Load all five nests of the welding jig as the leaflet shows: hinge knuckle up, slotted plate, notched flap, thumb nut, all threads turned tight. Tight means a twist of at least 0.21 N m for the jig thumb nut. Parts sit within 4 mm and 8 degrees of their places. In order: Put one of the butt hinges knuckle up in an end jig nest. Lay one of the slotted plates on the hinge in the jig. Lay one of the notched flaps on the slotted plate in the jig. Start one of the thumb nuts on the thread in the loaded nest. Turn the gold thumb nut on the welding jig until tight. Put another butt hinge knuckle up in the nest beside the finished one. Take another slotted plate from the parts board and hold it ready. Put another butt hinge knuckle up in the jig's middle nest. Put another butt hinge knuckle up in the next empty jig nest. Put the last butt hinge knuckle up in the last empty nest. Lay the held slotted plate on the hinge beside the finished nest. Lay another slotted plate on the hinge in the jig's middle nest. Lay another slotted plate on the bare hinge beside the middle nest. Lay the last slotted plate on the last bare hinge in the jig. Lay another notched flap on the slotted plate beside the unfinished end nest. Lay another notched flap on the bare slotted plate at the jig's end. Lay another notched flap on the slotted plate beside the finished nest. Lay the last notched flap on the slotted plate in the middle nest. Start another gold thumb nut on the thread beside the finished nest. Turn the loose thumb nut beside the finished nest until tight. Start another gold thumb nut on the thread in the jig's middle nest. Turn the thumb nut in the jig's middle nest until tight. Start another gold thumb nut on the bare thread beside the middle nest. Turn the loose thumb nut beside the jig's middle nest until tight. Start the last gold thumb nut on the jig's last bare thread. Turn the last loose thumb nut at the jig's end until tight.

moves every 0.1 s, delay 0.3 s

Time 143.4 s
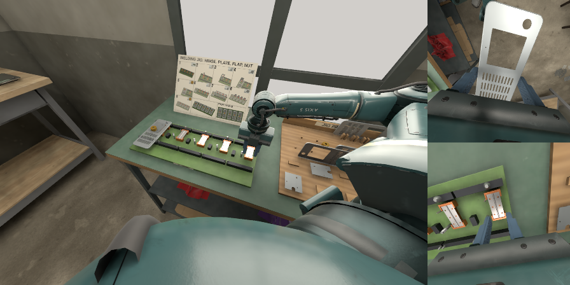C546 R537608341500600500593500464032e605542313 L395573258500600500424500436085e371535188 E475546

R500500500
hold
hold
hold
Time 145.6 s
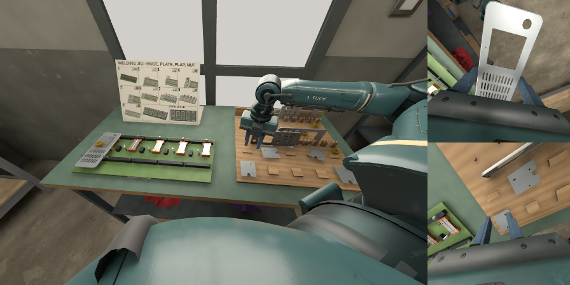C546 R537600342500600500593500463037e606541312 L395574259500600500425501434085e371534190 E475546

R539496540504522501500 L507519553500459500500e499484554
R539496541504523501500 L506519554501458500500e503486553
R539496541504523501500 L506519554501458501500
R539496540504522501500 L506519554501458500500
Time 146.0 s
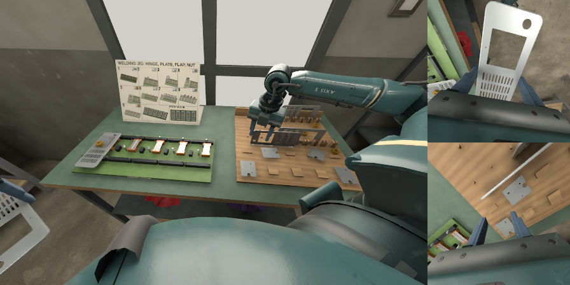C546 R548596353500600503583501444050e609541307 L397580276501600499463500407085e369528209 E475546

R539496540504522501500 L507519554501458500500
R539496540505522502500 L507519554501458500500
R539496541505522502500 L507519554500458501500e520502551
R539497541504523502500 L506519554500458501500e524504550
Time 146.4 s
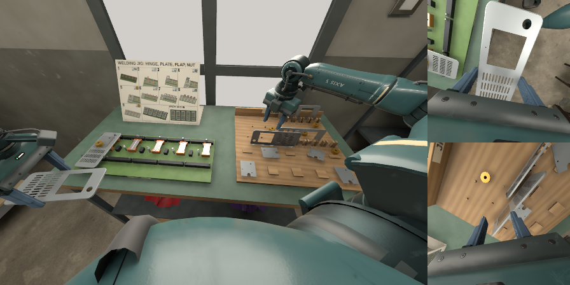C546 R565594369500600508560506420050e610541306 L400588298501600500523499403085e373525232 E475546

R538496541504523503500 L506519554501458501500e527508548
R538496540504522503500 L506519554501458500500e530512545
R538496539504522503500 L506519553501458500500
R535498537504520503500 L506519549501461501500
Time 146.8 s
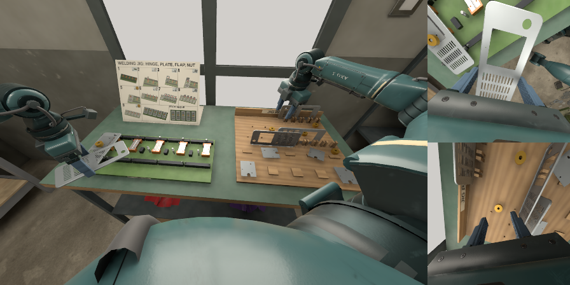C546 R582593386500599514531513406050e607541310 L403596321500600499575499433085e382528253 E475546

R525506527504514502500 L504520534501473501500
R513511515503508501500 L502518518501486501500
R505509506 L499511506
hold
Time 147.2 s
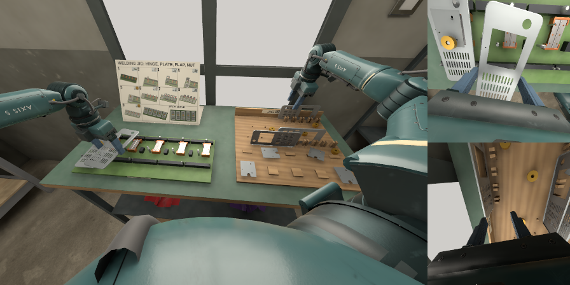C546 R597592401500598518501518402050e600541317 L406604342500600500599499484085e397535270 E475546

R500501500500500500500
L500499500
L500501501
L500507502
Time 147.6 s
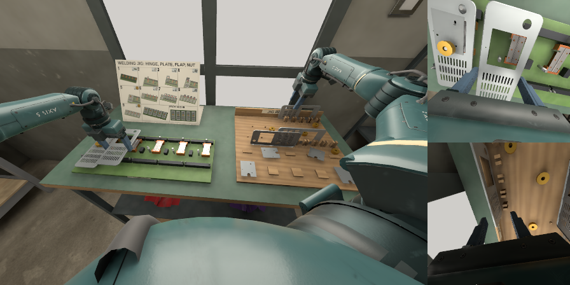C546 R599595404500598520496520402050e599542318 L406608345500600500600500491085e398537271 E475546

L500514502
L499515501
L499511500
L500508500
L501506500
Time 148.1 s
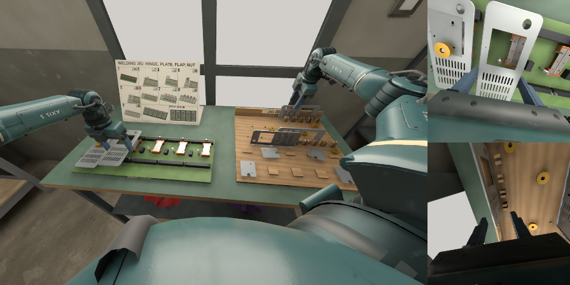C546 R599595404500598520496520402050e599542318 L406612345500600500600500491085e399540272 E475546

L500504500
L500502500
L500502500
L500501500500500500510
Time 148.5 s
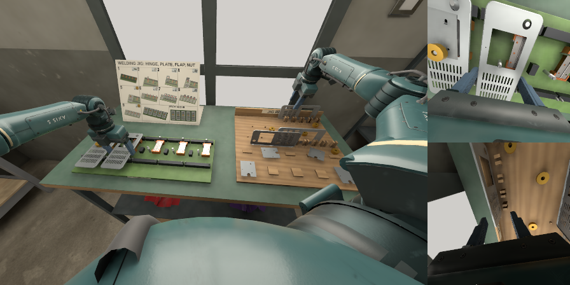C546 R599595404500598520496520402050e599542318 L406615345500600500600500491085e400542272 E475546

L500500500500500500509
L500500500
hold
L500499500
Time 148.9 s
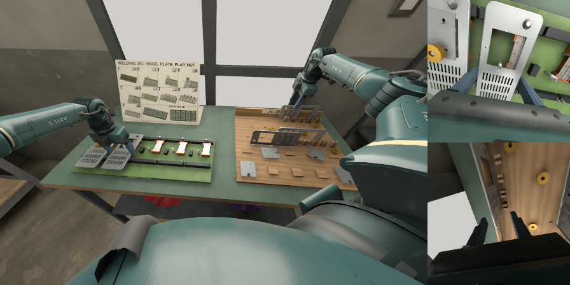C546 R599595404500598520496520402050e599542318 L406616345500600500600500491093e400542272 E475546

L500492500
L500483500
L500479500
L500480500
L500488500
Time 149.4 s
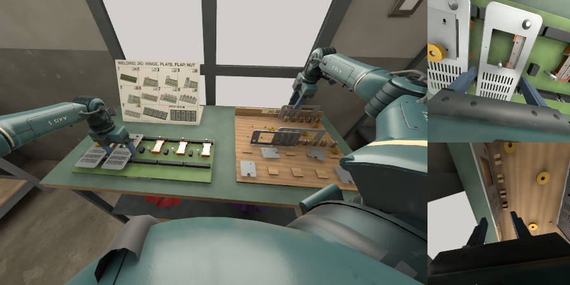C546 R599595404500598520496520402050e599542318 L406614345500600500600500491094e399540272 E475546

hold
hold
hold
hold
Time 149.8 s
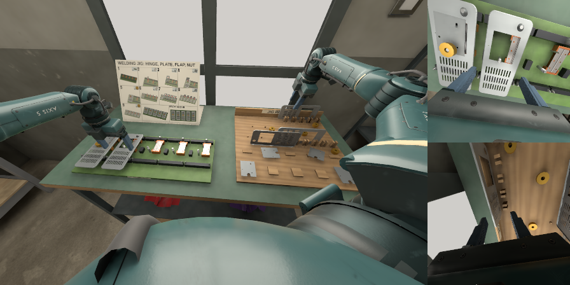C546 R599595404500598520496520402050e599542318 L406607345500600500600500491094e399537272 E475546

R500507501499501500500
R500515502
R500521504499500499500
R500520504e493504506
R500515503e495501503
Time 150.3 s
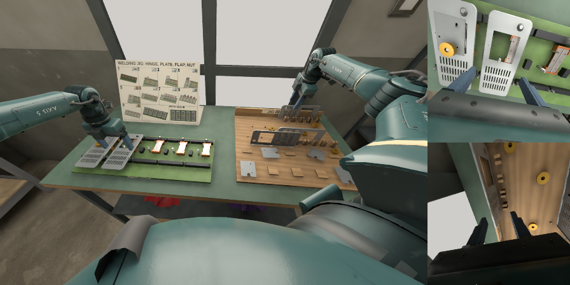C546 R599597404500598519495519402050e598543319 L406607345500600500600500491094e399537272 E475546

R500509502
R500505501
R500503500
R500502500
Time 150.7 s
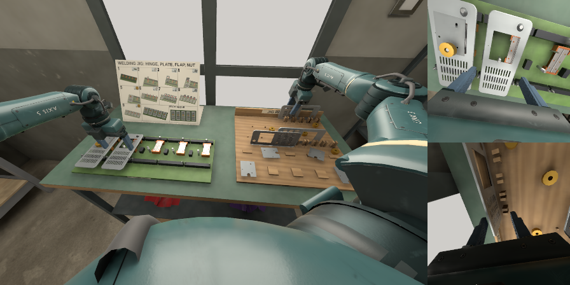C546 R599604405501598519496519402050e596544321 L406608345500600500600500491094e399537272 E475546

hold
hold
R500500500500500500460
R500500500500500500460
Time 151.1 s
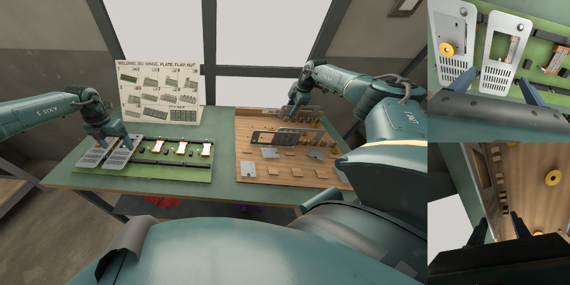C546 R599605405501598519496519402050e595544321 L406608345500600500600500491094e399537272 E475546

R500500500500500500460
R500500500500500500461
hold
hold
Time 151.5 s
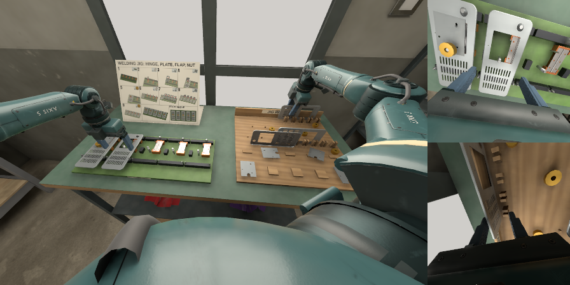C546 R599605405501598519496519402034e595544321 L406608345500600500600500491094e399537272 E475546

hold
hold
hold
hold
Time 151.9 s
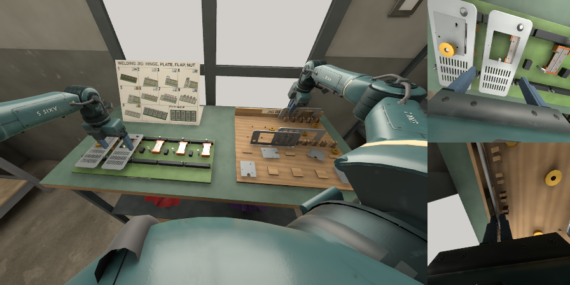C546 R599605405501598519496519402004e595544321 L406608345500600500600500491094e399537272 E475546

R500487500 L506492494502512496512
R500473500 L514483488504526493500
R500458499 L520473483508538491500
R498454498500498500500 L525469480510545490500
R486460492498486499500 L527467478513548490500
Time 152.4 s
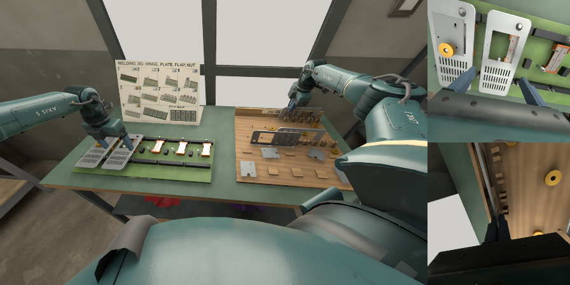C546 R599602405501598519496519402003e596543320 L407606343503600502598497480102e394535268 E475546

R471471485497470499500 L528467478515548491500
R459483478497457499500 L527467478518548492500e480495472
R453490473498450499500 L527467478520547493500e482497472
R450494471499447500500 L527466478522546494500e484502474
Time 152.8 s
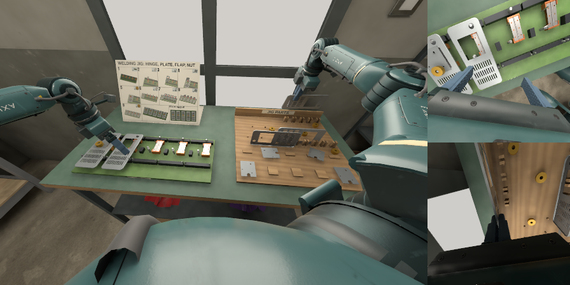C546 R595585403499598517509517402003e598538319 L418593335520597511565495424106e384532256 E475546

R449495471500446502500 L527466478524545495500
R449495471501446503500 L527466478527544496500
R449495471503447503500 L526466478529543498500
R449494471505447504500e500498500 L526467478531542499500
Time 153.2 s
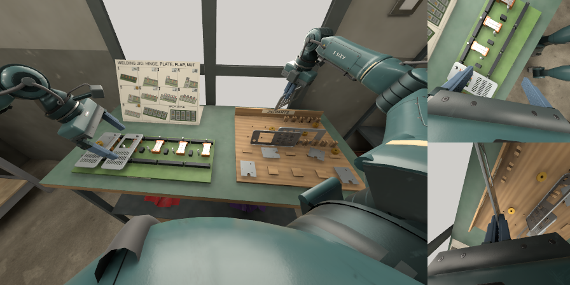C546 R576581393489599511572516432003e602538315 L429578326539590519504519402106e377532245 E475546

R448494471506447506500 L527469480531539500500
R448494471507447507500 L528479484529533500500
R449495472508447508500 L529490491524526500500
R449494472510448509500 L525503498514515500500
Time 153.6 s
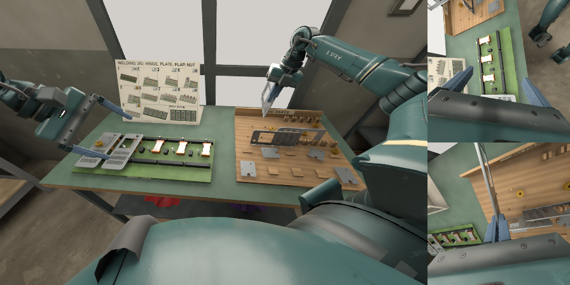C546 R555579381478598504598521503003e602538315 L440565317555579527451557434106e373536236 E475546

R449494472512449510500 L519510503
R449494471513449511500e490500508 L510508503
R450493471514450511500e489500509
R450493471516450513500e487501510 L500500500
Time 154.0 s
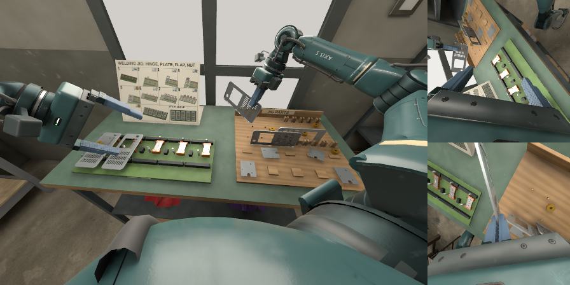C546 R533576369467594496565526572003e599539318 L451562313564571530436571470106e373540238 E475546

R450493471517451514500
R450493472518452515500
R450493472519453516500
R450493471521453517500
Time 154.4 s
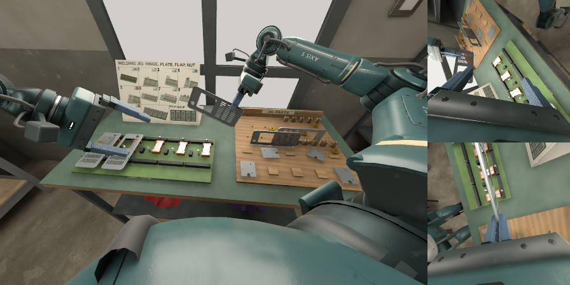C546 R512574357457590488496511599003e594539322 L453563314564571530436571470106e373540238 E475546

R450493471522454518500
R450493472523456519500e473507513
R450492472524457520500e472508512
R451492472526457521500e470510511
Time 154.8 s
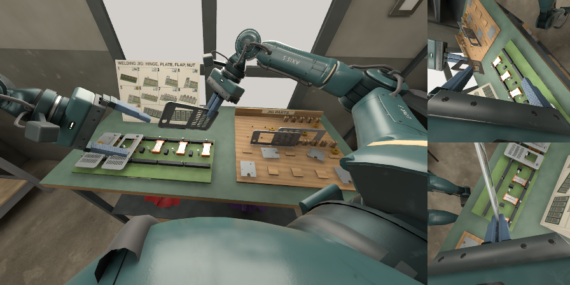C546 R491571346448583481435476572003e584543328 L453563314564571530436571470106e373540238 E475546

R452492472526459521500e468512510
R458493476523466519500e470510508
R467495481518474515500e477509505
R482496490510485509500e486504503
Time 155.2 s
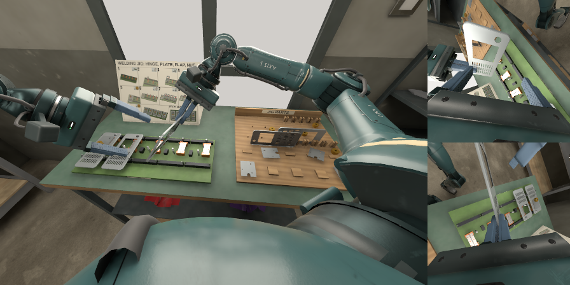C546 R470568334440576474421440508003e571547333 L453564314564571530436571470106e373540238 E475546

Le499498498
R500500500500499501500
hold
hold
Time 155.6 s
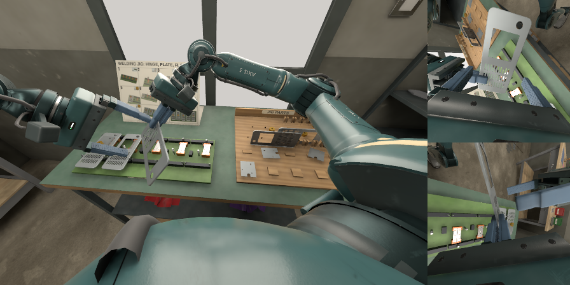C546 R458566328436571470436429470003e564548334 L453563314564571530436571470106e373539238 E475546

L508507502
L516512504500501501500
L516514505
L511511505
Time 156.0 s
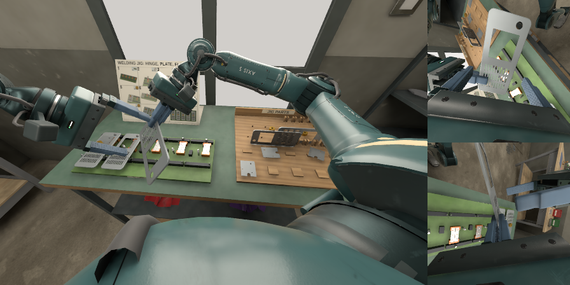C546 R458566328436570470437429470003e564548334 L453563314564571530436571470106e374539239 E475546

L506508503
L504505502
L503503501
hold
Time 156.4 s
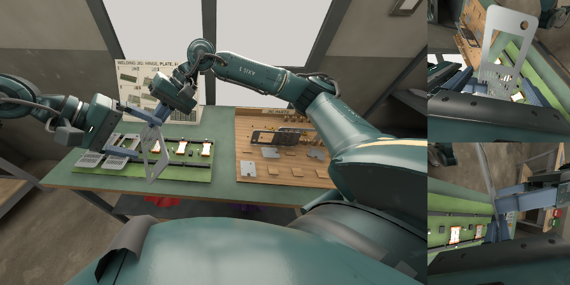C546 R458566328436570470436429470003e564548334 L459568316564571529435570470106e375541243 E475546

hold
L500500500501500500468
hold
L500500500500500500500
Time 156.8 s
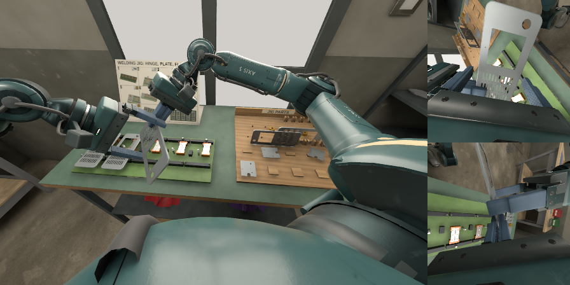C546 R458566328436570470436429470003e564548334 L460569316564571529435570470106e376541244 E475546

hold
hold
hold
hold
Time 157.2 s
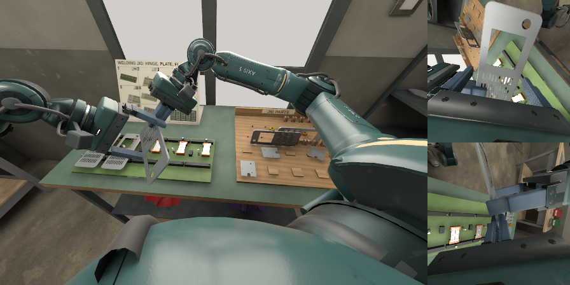C546 R458566328436570470436429470003e564548334 L460569316564571530435570470098e376541244 E475546

hold
hold
hold
R500500500500500500521
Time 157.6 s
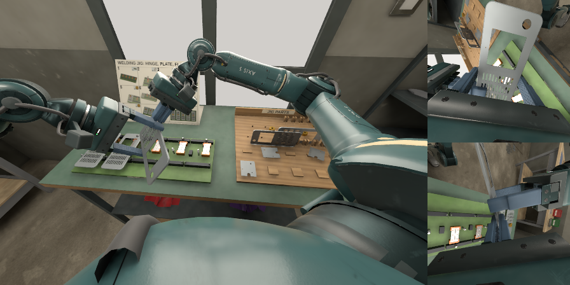C546 R458566328436570470436429470003e564548334 L460569317564571530435570470085e376541244 E475546

hold
hold
hold
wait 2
R504496502
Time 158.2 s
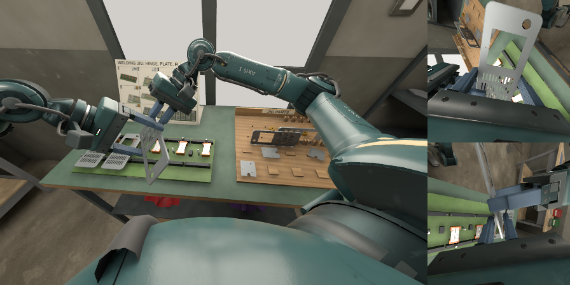C546 R458566328436570470436429470024e564548334 L460569316564571530435570470085e376541244 E475546

R512488505
R523483509499502498503
R534483513497505495500
R545491515494510491500 L498503502495495500500
R554504515491516487500 L494508507487487500500
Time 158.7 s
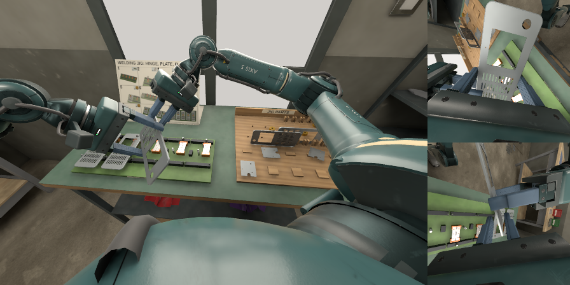C546 R461562329436570470436429470024e568546334 L460569317564571530435570470085e376541244 E475546

R559513515489519484500 L490513511478477499500
R560517515489521484500 L486518514472469500500
R560517515489522484500e538493478 L483521516470464500500e511484517
R560516514490522484500 L483521517471461501500
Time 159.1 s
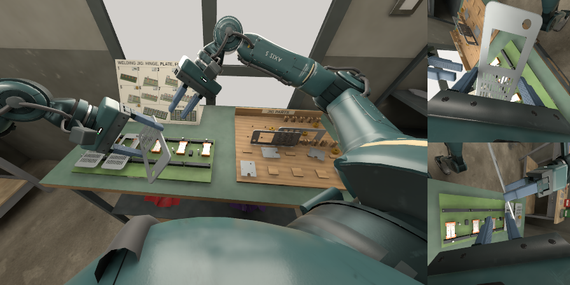C546 R481561335441576474423437489027e583544328 L458572318560575528440566454085e377539246 E475546

R560515515491522484500 L483521517472459502500
R560516515492523484500 L483521516474458503500
R560516515493524485500 L482521516476457504500
R560515515494524485500 L482520516478456505500
